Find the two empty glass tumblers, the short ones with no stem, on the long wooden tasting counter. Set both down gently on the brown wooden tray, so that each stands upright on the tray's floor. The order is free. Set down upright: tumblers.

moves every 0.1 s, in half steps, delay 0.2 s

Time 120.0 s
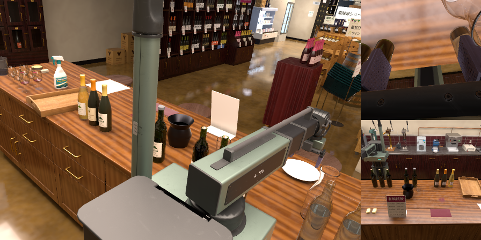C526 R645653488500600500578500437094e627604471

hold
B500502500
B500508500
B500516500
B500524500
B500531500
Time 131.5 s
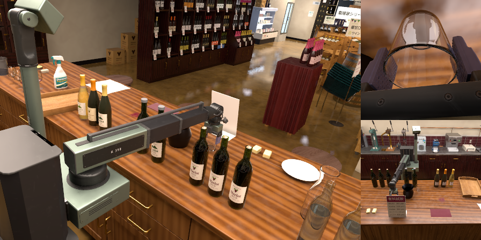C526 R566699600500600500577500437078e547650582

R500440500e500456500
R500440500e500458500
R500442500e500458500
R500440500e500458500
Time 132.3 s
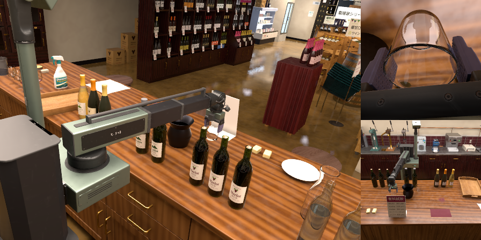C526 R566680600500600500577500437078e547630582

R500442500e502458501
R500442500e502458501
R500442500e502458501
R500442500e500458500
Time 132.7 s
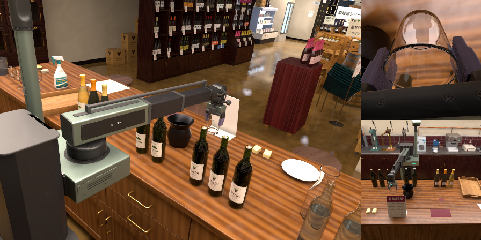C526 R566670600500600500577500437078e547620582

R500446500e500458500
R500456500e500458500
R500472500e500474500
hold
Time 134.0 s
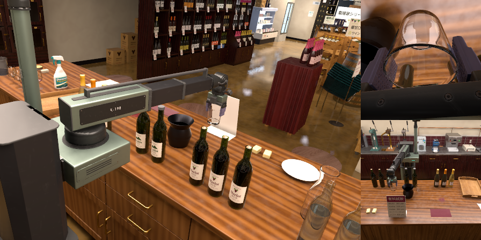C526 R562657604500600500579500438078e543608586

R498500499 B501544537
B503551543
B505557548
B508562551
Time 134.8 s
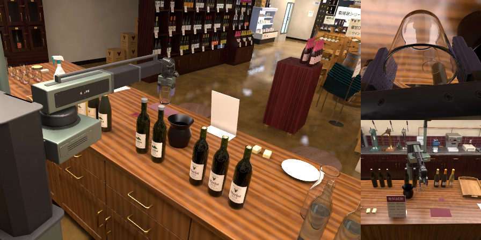C526 R480657667500600500592500462078e467608645

B519556549
B519549544
B518541539
B516534532
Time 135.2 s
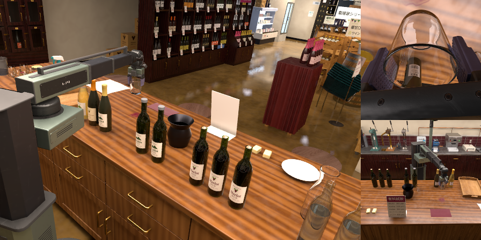C526 R431657697500600500597500476078e422608673

B513526524
B509517516
B505508508
hold
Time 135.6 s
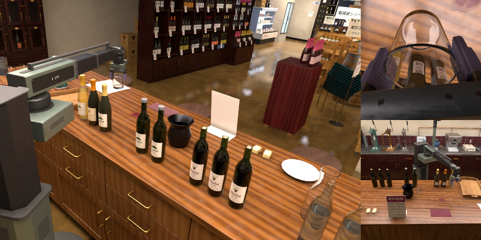C526 R406657710500600500599500484078e399608686

hold
hold
hold
hold
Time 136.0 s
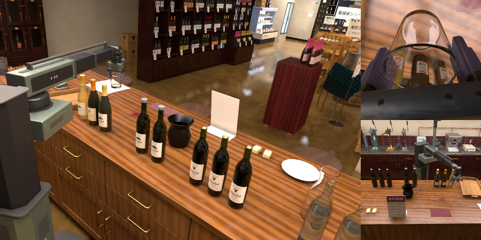C526 R405657710500600500599500484078e398608686

hold
R479498502500498500500
R454498507500496500500
R427498511500494500500
R410500514500490500500
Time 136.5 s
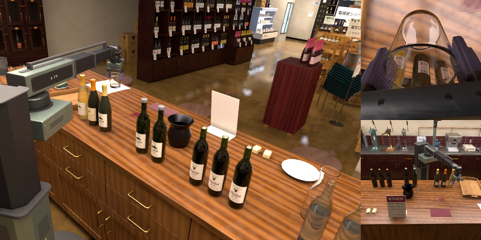C526 R400657711500600500599500486078e394608687

R402500513500490500500
R400500513500490500500
R401500515500490500500
R401500515499492502500
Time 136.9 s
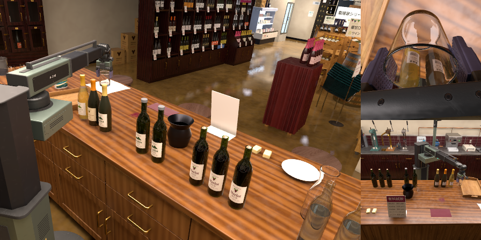C526 R379657714501600500600499493078e375608689

R402500513499492502500
R402500513502490501500
R401500515502490501500
R401500515500490500500
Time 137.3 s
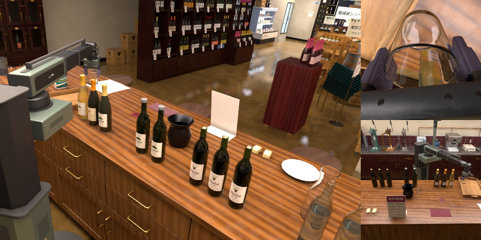C526 R357657718500600500600500500078e356608692

R402500513499490502500
R404500512499490502500
R423500512500492500500
R445500508500496500500
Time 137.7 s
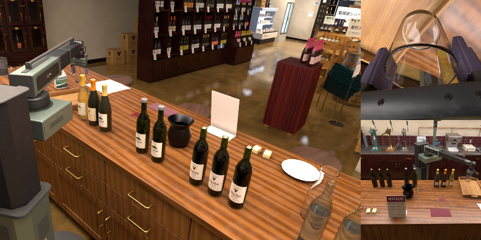C526 R335657721500600500600500508078e337608696

R474500504
hold
R500500500
hold
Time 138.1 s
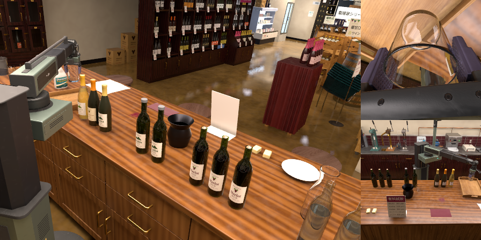C526 R328657722500600500600500510078e331608697

hold
hold
hold
R503500499
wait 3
R500502500
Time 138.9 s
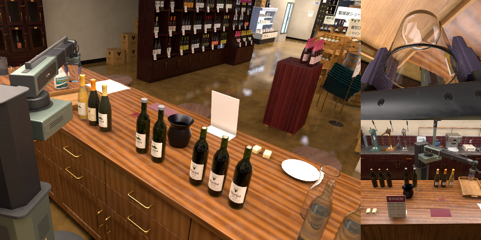C526 R328657722500600500600500510078e331608697

R500512500e500514500
R500524500e500526500
R500536500e500536500
R500546500e500542500
R500556500e500544500
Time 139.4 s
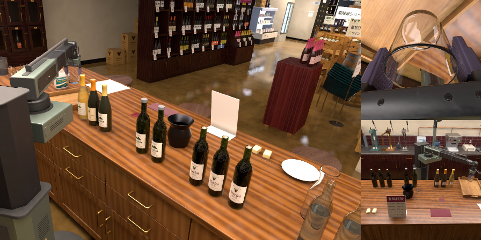C526 R328662722500600500600500510078e331613697

R500556500e500544500
R500554500e500542500
R501554498e500542500
R501554498e501542498
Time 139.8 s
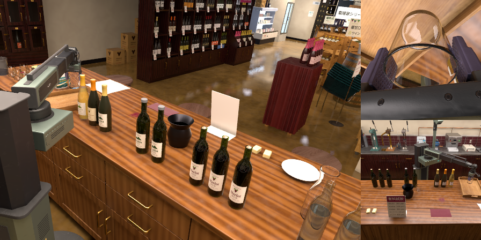C526 R328672722500600500600500510078e331623697

R500554500e500542500
R500556500e500542500
R500556500e500542500
R500554500e500542500
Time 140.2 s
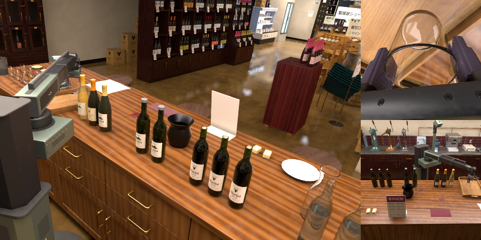C526 R328682722500600500600500510078e331633697

R500556500e500542500
R498554499e498542499
R498550499e498542499
R500538500e500540500
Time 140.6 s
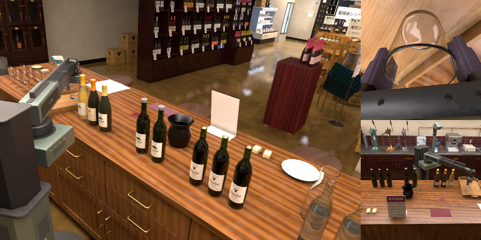C526 R328692722500600500600500510078e331643697

R502522501e500524500
Re500508500
hold
hold
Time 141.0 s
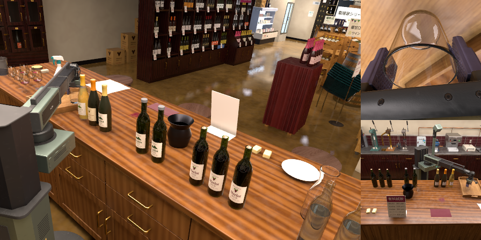C526 R328698722500600500600500510078e331649697

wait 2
R500506500e500508500
R501516498e501518498
R500520500e501522498
R500514500e500516500
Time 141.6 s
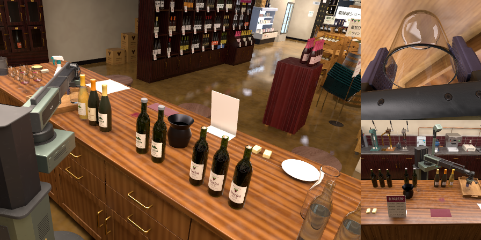C526 R328698722500600500600500510078e331650697

hold
R498502499500500500500
R498500499500500500505
hold
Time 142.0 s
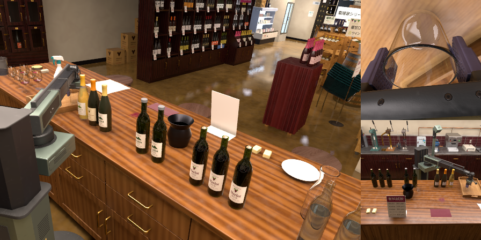C526 R328701722500600500600500510078e331652697

hold
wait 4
R500502500500500500516
hold
hold
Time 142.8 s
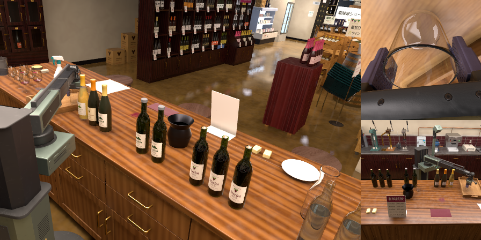C526 R328701722500600500600500510078e331652697

hold
hold
hold
hold
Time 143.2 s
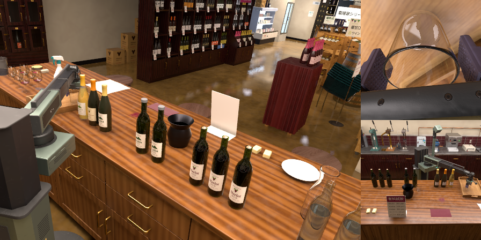C526 R328701722500600500600500510094e331652697

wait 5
R500498500
R500488500e500488500
R500472500e500472500
R500458500e500462500
R500448500e500456500
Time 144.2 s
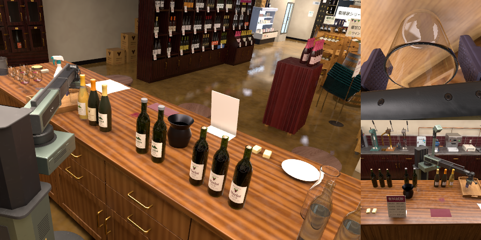C526 R328698722500600500600500510094e331649697

R500442500e500456500
R500444500e500456500
R500444500e500458500
R500444500e500458500
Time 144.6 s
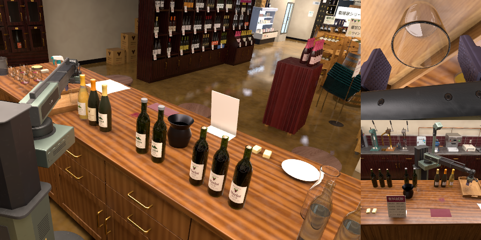C526 R328688722500600500600500510094e331639697

R500444500e500458500
R500450500e500458500
R500464500e500464500
R500482500
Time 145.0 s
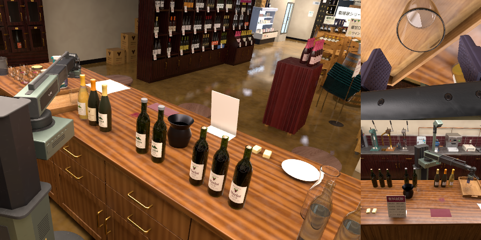C526 R328679722500600500600500510094e331631697

hold
hold
hold
R504500499
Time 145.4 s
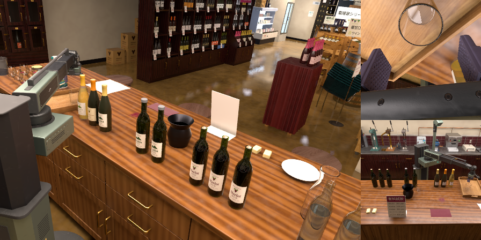C526 R328676722500600500600500510094e331627697

R529500494496498501500
R560500487492498500500
R586500481490496499500
R598500474490496499500
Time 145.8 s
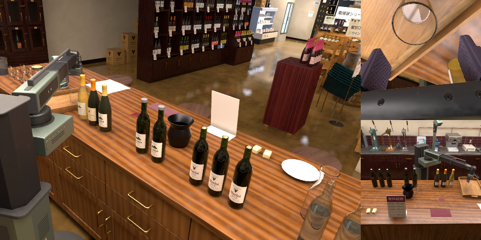C526 R335676720500600497599500511094e337627697

R602498469488496498500
R602498467486496498500
R601498464486496498500
R600498462487496496500
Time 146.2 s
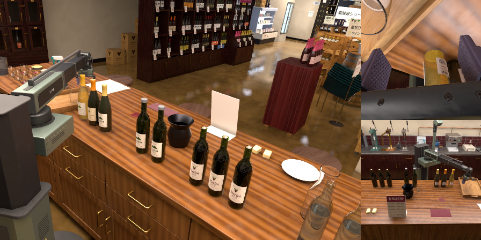C526 R357675714501599488599501514094e356627695

R599496457487496496500
R598496455488496498500
R596494452488496498500
R593494449487494496500
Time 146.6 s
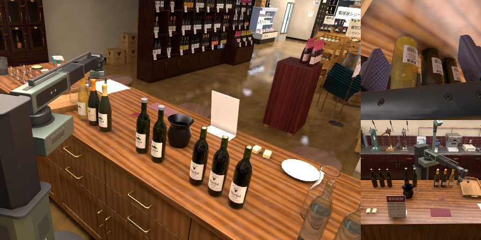C526 R379675705503598479598501517094e374627690

R592494445487494496500
R591494442487496496500
R591494442489496496500
R591494444490496497500
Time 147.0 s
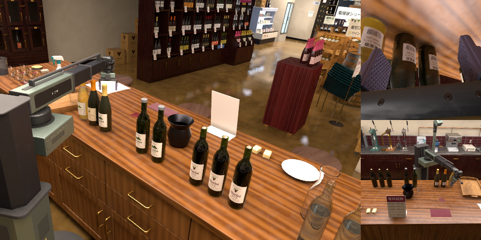C526 R399673693506595470598501521094e391627683

R589496442493496496500
R589496437495494496500
R583496434494494498500
R582496431494496498500
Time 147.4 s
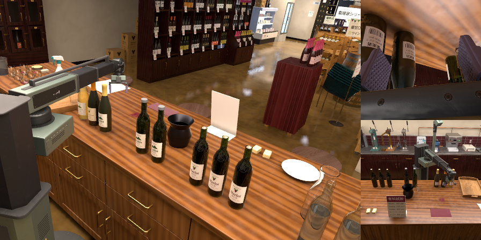C526 R417673681508594466597500524094e403627676

R579496428493496496500
R576494425493494496500
R572494422490494497500
R571492419490496497500
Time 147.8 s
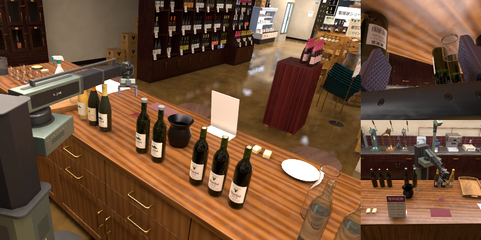C526 R437672664511592462596500528094e420627660

R568490416489496495500
R565490413487496494500
R561488410487496494500
R560486410485496493500
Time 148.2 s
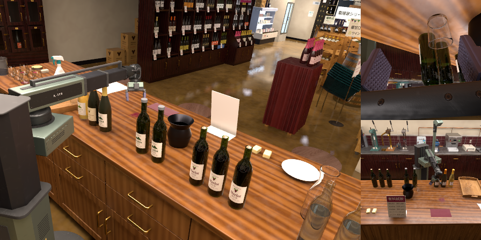C526 R452670645514588455595500531094e431627646

R558482407483496493500
R556480406481496494500
R552476405478496491500
R549474409476496490500
